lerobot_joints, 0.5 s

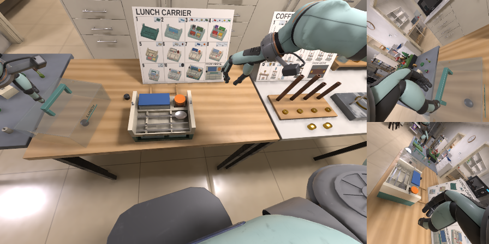R joints 69 105 -50 124 127 -56 4, 450 -281 212, 0 0 -100, 67 74 0, 13, tips 12 26 104, 18 52 105, 3 52 105. L joints 135 76 -125 119 93 -79 126, 536 281 193, 0 0 -100, -84 -54 0, 32, tips 13 -17 104, 18 -61 105, 3 -62 105. Torso joints 170. Base. Camera 180 -23 508, 47 -19 -86, -28 -96 6
{"right_j1.pos": 68.7, "right_j2.pos": 105.1, "right_j3.pos": -50.3, "right_j4.pos": 124.2, "right_j5.pos": 126.7, "right_j6.pos": -56.2, "right_j7.pos": 4.3, "right_grip.pos": 16, "right_thumb_x.pos": 12.3, "right_thumb_y.pos": 26.4, "right_thumb_z.pos": 104.4, "right_index_x.pos": 17.6, "right_index_y.pos": 51.7, "right_index_z.pos": 105.1, "right_middle_x.pos": 3.2, "right_middle_y.pos": 51.9, "right_middle_z.pos": 104.9, "left_j1.pos": 134.6, "left_j2.pos": 76.5, "left_j3.pos": -124.7, "left_j4.pos": 118.8, "left_j5.pos": 92.7, "left_j6.pos": -78.9, "left_j7.pos": 126.4, "left_grip.pos": 39, "left_thumb_x.pos": 12.8, "left_thumb_y.pos": -17.1, "left_thumb_z.pos": 104.1, "left_index_x.pos": 17.8, "left_index_y.pos": -61.1, "left_index_z.pos": 105.1, "left_middle_x.pos": 3.4, "left_middle_y.pos": -61.7, "left_middle_z.pos": 105.1, "t1.pos": 170.2, "forward.pos": 0.0, "left.pos": 0.0, "turn_left.pos": 0.0}

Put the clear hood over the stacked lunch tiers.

{"right_j1.pos": 68.6, "right_j2.pos": 105.1, "right_j3.pos": -50.3, "right_j4.pos": 124.1, "right_j5.pos": 126.7, "right_j6.pos": -56.2, "right_j7.pos": 4.1, "right_grip.pos": 16, "right_thumb_x.pos": 12.4, "right_thumb_y.pos": 26.4, "right_thumb_z.pos": 104.4, "right_index_x.pos": 17.6, "right_index_y.pos": 51.4, "right_index_z.pos": 105.1, "right_middle_x.pos": 3.2, "right_middle_y.pos": 51.5, "right_middle_z.pos": 104.9, "left_j1.pos": 134.6, "left_j2.pos": 72.6, "left_j3.pos": -125.5, "left_j4.pos": 115.6, "left_j5.pos": 96.6, "left_j6.pos": -81.8, "left_j7.pos": 132.8, "left_grip.pos": 39, "left_thumb_x.pos": 13.0, "left_thumb_y.pos": -17.1, "left_thumb_z.pos": 104.0, "left_index_x.pos": 17.7, "left_index_y.pos": -61.4, "left_index_z.pos": 105.0, "left_middle_x.pos": 3.4, "left_middle_y.pos": -61.5, "left_middle_z.pos": 105.1, "t1.pos": 170.2, "forward.pos": 0.0, "left.pos": 0.2, "turn_left.pos": 0.0}
